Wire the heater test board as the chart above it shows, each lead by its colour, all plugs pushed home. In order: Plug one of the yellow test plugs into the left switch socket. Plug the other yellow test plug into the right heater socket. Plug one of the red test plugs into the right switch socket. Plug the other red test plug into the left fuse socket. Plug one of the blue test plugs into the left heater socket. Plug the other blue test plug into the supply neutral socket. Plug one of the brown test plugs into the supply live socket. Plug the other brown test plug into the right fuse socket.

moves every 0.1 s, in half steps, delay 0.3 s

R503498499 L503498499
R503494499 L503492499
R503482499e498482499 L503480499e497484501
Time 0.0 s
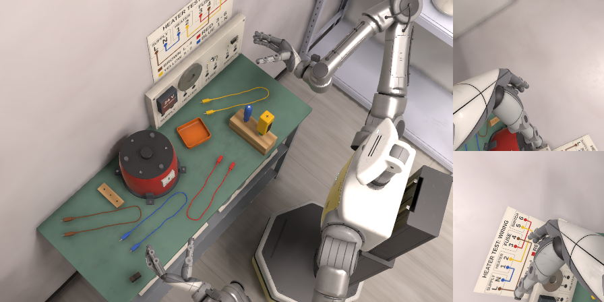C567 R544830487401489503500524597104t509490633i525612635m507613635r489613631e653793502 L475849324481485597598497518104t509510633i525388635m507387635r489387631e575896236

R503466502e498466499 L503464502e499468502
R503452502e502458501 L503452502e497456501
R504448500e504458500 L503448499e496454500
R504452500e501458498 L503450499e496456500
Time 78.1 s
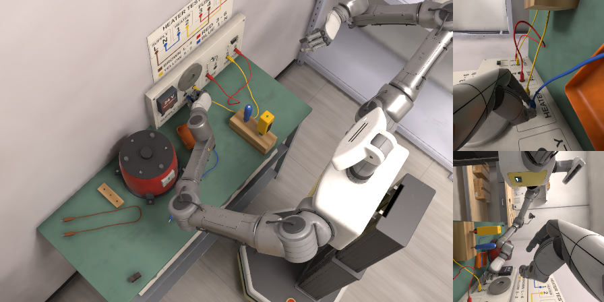C567 R586847503419557492487468406019t515526634i517576635m507547580r490543571e692790486 L486920488443558558432505427001t516463634i517439635m507452567r489453559e487873356

Lt505466484i505532482
Lt506463481i507535479
Lt507460478i509538476
L500498500498500496500t506460478
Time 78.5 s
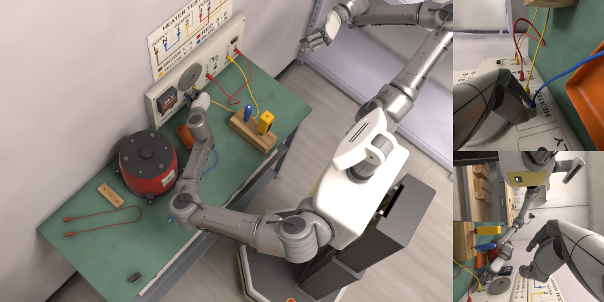C567 R586847503419557492487468406019t515526634i517576635m507547580r490543571e692790486 L485920488443558558432505427000t516462634i517440635m507452567r489454560e487873357

L501496498494500491500t506460479i508539476
L496496502494500494500t507461479
L490500508t507461479
L486500510t507460479
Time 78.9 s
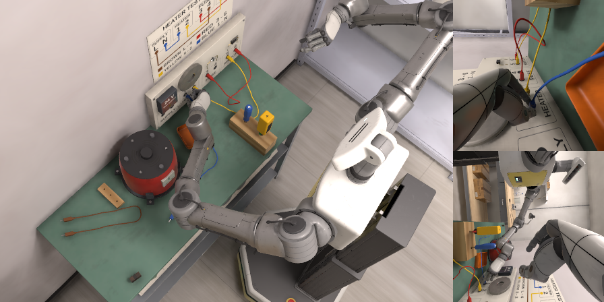C567 R586847503419558492487468406019t515526634i517576635m507547580r490543571e692790486 L485920488444561556432505427000t517461634i517439635m507452567r489454560e486870358

L483500513t506461479
L484502511t506461479
Lt505460479
L491502506t505460479
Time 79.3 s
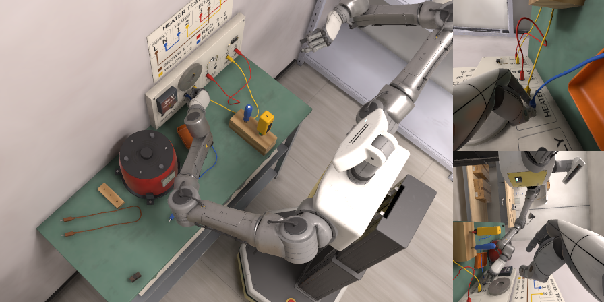C567 R587847502419557492487468406019t515526634i517576635m507547580r490543571e692790486 L484920489445562556432505427000t517461634i518440635m507452567r489454560e486868360

Lt505460479
Lt504465483i507534481
L493502503t501485495i502515494
L497500501t500501500i500499500
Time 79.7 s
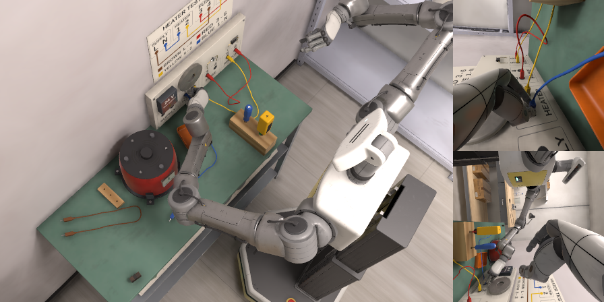C567 R587847503419557492487468406019t515526634i517576635m507547580r490543571e691790486 L484920490445562556432505427000t517462634i518440635m507452567r489454560e486868360

L498498499
L499498497i500499500
L505490491t500499500i500499500
L512480484t500501500i500498500
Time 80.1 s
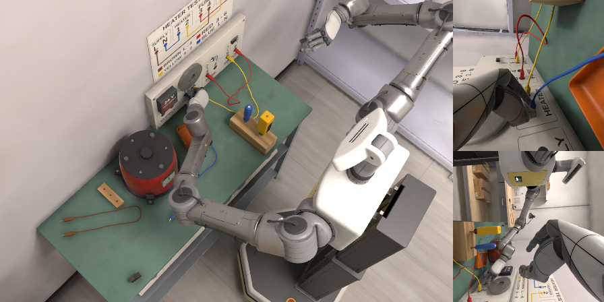C567 R586847503419558492487468406019t515526634i517576635m507547580r490543571e691790486 L484920490445562556432505427003t516464634i518438635m507452567r489454560e485868360

L517474480t499504499i499494499m500500502r500501502
L517474480t499508499i499489499m500501505r500501506
L511480486t499509500i499488500m500503506r500503507
L506486490i499492501m500501507r500502507
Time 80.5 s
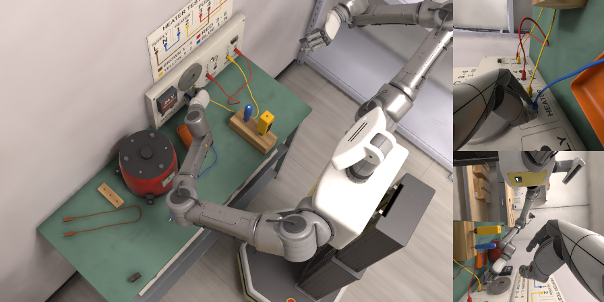C567 R586847503419557492487468406019t515526634i517576635m507547580r490543571e692789486 L486917488445562556432505427006t516465634i517436635m507452568r489454561e484866358

L506492494r500501505
Lm500499506r500500504
Li500501500m500499504
hold
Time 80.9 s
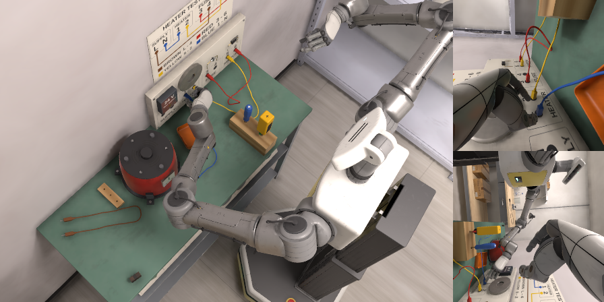C567 R586847503419557492487468406019t515526634i517576635m507547580r490543571e692790486 L487914486445562556432505427019t515474634i516424636m507453576r489457569e482865356

Lm500500502
L502496485504496498500
L504494467509490496500
L505500447515482498500
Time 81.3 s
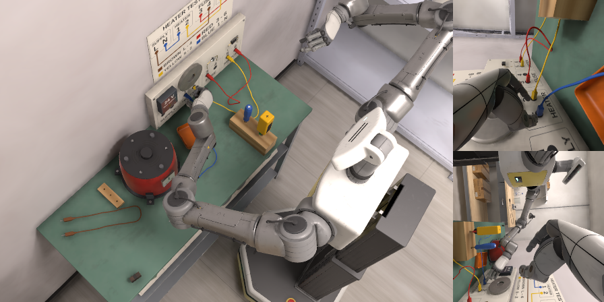C567 R586847503419558492487468406019t515526634i517576635m507547580r490543571e692790486 L488914486445562556432505427020t514474634i516424636m507453580r489457571e482865356

L503508431521476496500
L503514419523470498500e556612417
L504516413521468501500e568608417
L506516407518466502500e576600418
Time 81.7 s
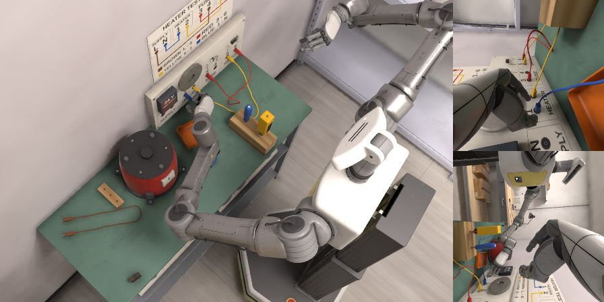C567 R586847503419557492487468406019t515526634i517576635m507547580r490543571e692790486 L488914476440559555441515420020t514474634i516424636m507453580r489457571e487880343

L506518403515464502500
L508516399512464503500
L509514398510464504500
L508512399507462504500
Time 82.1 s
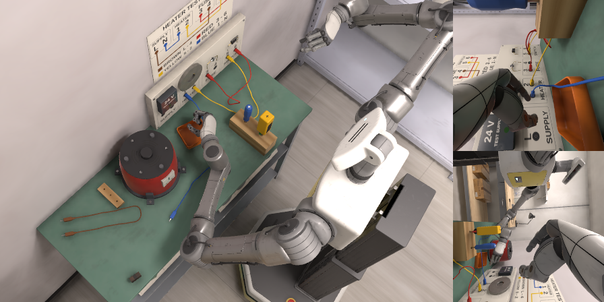C567 R586847503419557492487468406019t515526634i517576635m507547580r490543571e692790486 L489918456428552546462526411020t514474634i516424636m507453580r489457571e501900325

L506510403503462502500e569540449
L504508406502462501500e561530458
L502504409499460502500e558526467
L500504416497460501500
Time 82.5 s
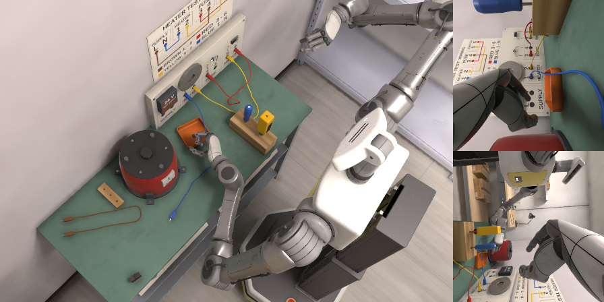C567 R586847503419557492487468406019t515526634i517576635m507547580r490543571e692790486 L490920434418550528486530406020t514474634i516424636m507453580r489457571e517911311

L496502422496462500500
L493502428494462499500
L490500433494462499500
L488500439493462496500
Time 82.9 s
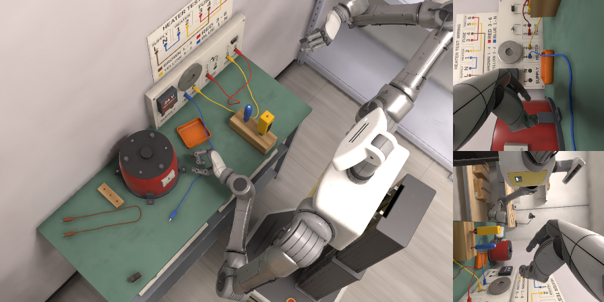C567 R586847503419557492487468406019t515526634i517576635m507547580r490543571e691790486 L490921415414551504513529405019t514474634i516424636m507453580r489457571e529916304

L486500442493462496500e530514521
L483498447491462495500e524512526
L480498452491462495500e521512531
L478500456493464493500
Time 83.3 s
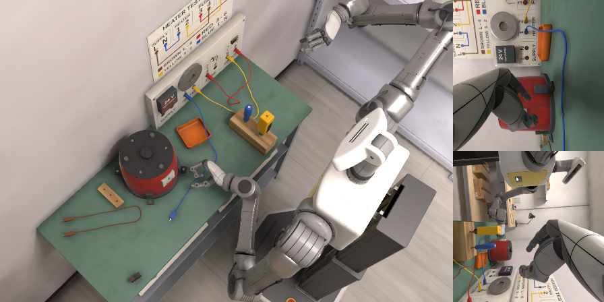C567 R586847503419558492487468406019t515526634i517576635m507547580r490543571e691790486 L487921400418553478539524411019t514474634i516424636m507453580r489457571e537919305

L477500458491464492500
L476500462492464490500
L474500465492464490500
L475502473492468490500
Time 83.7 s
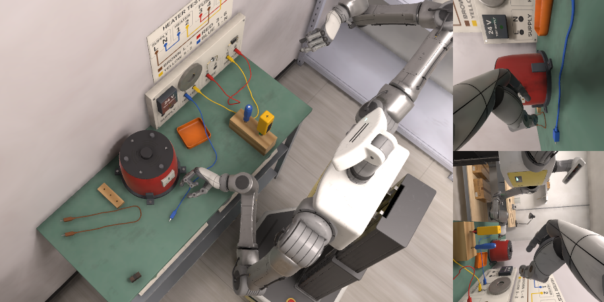C567 R586847503419558492487468406019t515526634i517576635m507547580r490543571e691790486 L483922390430555455562516423019t514474634i516424636m507453580r489457571e541921311

L477504476494474491500
L483504482495480492500
L487506487496486495500
hold
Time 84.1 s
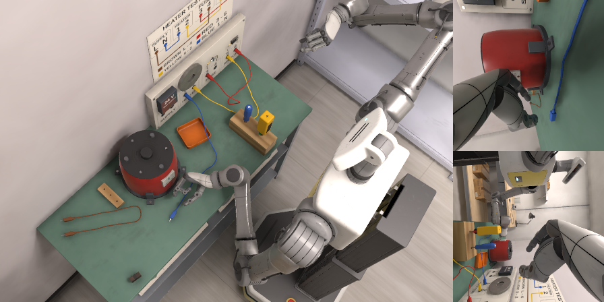C567 R586847503419558492487468406019t515526634i517576635m507547580r490543571e691790486 L478923383447557437579507439019t514474634i516424636m507453580r489457571e542922320

L498502496500498500500
hold
hold
L493514484500504500500i500502500
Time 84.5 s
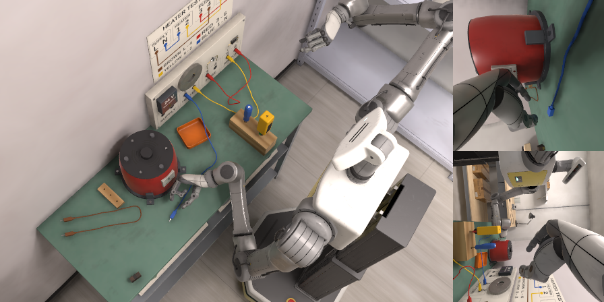C567 R586847503419558492487468406019t515526634i517576635m507547580r490543571e691790486 L476924381452557433583504445019t514474634i516424636m507453580r489457571e541922322

L487532471500508500500t501497501i500505500e496498453
L484542464502508501500t501496501i500506500
L487542468502508501500t501496500i500506500
L490536478t501494500i500506500
L496528488500504500500t501495500i501506500
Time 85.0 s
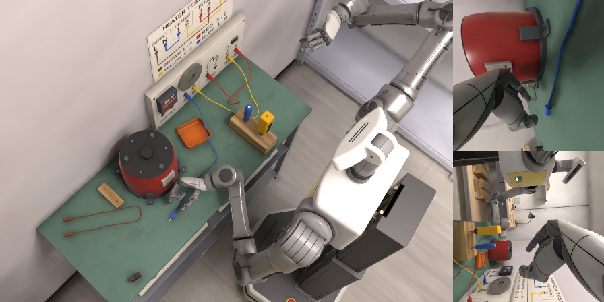C567 R586847503419557492487468406019t515526634i517576635m507547580r490543571e691790486 L474928378450556435581505442017t515473634i516427636m507453580r489457571e541922314

L499518494i501506500
L499508497t501495500i501506500
L499502497t501495500i501506500
Lt501495500i501506500
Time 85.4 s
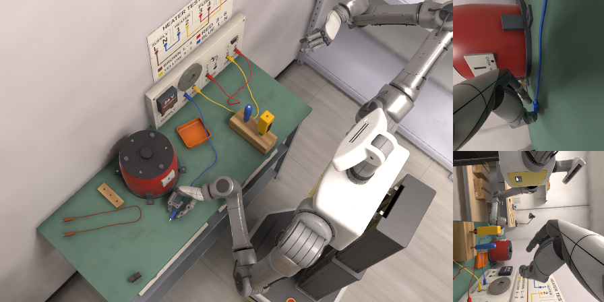C567 R586847503419557492487468406019t515526634i517576635m507547580r490543571e691790486 L472936374447556436579505439007t516467634i517435636m507453581r489457571e542921309

Lt501492498i501509497m500500499
Lt502476490i504525488m500500497r500500497
Lt505462481i508537477m500500496
Lt505458478i508539475r500500497
